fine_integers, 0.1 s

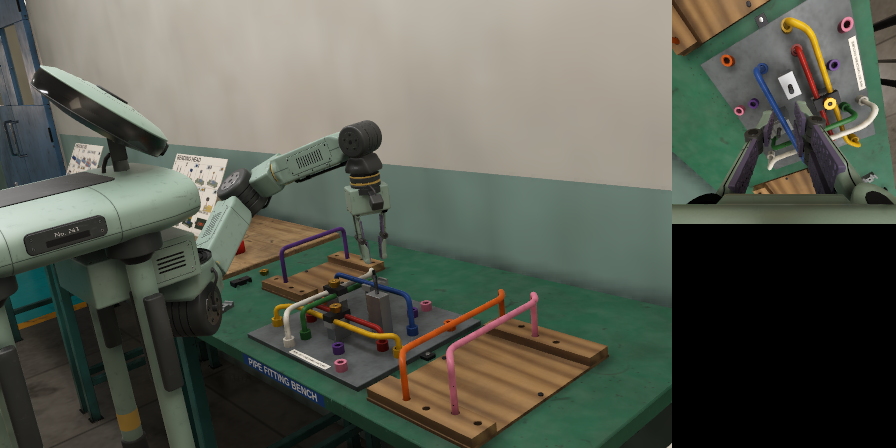R 609 -137 190, 0 1 -100, -90 44 0, 26. Base. Camera -290 -1213 652, 58 77 -27, 77 -62 -13
60855,-13666,19000,-16566,26664,89,2609,0,0,0

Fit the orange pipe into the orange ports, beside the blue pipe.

59953,-17308,19057,-14169,28010,76,2608,2,-3,0
